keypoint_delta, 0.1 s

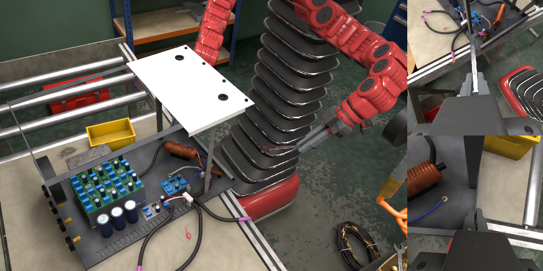R -58 874 881, -34 91 -24, -58 0 82, 3. L 322 692 643, -59 81 -5, -8 0 100, 9. Camera 916, 4 72 69, 100 -6 0

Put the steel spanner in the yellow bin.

R502499499497500503502500495 L500500500501500491500500509
